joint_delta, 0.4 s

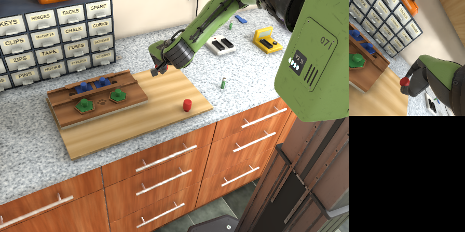R joints -40 60 125 -104 107, 216 -498 1055, -20 -30 -93, 22 -94 26, 14, tips 15 26 124, 16 65 125, 6 45 62, -10 43 56. Torso joints 927. Base. Camera 528 334 1722, -30 -63 -71, -93 35 8

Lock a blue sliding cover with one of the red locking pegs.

R442607504576743486t501511498i501489497m500500500r500500500 B500500500
